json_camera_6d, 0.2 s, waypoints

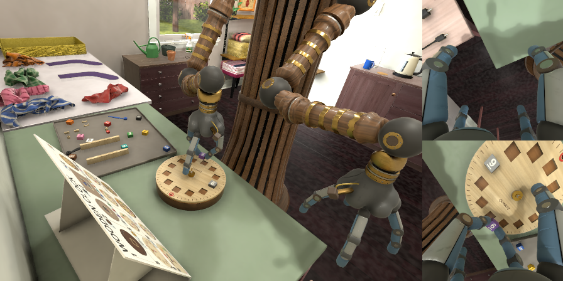R -30 47 880, -11 83 55, -88 -34 33, 18, tips 0 -19 178, 116 0 177, 0 19 179, -116 0 177. L 358 229 633, -10 83 54, -86 -35 37, 195, tips 0 110 179, 110 0 179, 0 -110 179, -110 0 179. Base. Camera 603, 10 -83 -54
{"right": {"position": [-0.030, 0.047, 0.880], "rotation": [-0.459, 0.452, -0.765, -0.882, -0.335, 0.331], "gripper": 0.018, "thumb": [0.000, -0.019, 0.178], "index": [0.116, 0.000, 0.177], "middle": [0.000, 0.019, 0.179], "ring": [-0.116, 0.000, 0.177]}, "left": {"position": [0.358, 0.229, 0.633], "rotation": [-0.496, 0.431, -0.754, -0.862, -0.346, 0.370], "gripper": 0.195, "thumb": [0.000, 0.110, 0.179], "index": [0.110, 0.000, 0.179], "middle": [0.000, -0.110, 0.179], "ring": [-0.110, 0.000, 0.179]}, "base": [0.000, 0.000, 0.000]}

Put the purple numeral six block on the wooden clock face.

{"right": {"position": [-0.022, 0.050, 0.877], "rotation": [-0.497, 0.435, -0.751, -0.862, -0.348, 0.369], "gripper": 0.003, "thumb": [0.000, -0.010, 0.174], "index": [0.116, 0.000, 0.177], "middle": [0.000, 0.008, 0.173], "ring": [-0.116, 0.000, 0.177]}, "left": {"position": [0.358, 0.229, 0.633], "rotation": [-0.496, 0.430, -0.754, -0.862, -0.346, 0.370], "gripper": 0.195, "thumb": [0.000, 0.110, 0.179], "index": [0.110, 0.000, 0.179], "middle": [0.000, -0.110, 0.179], "ring": [-0.110, 0.000, 0.179]}, "base": [0.000, 0.000, 0.000]}
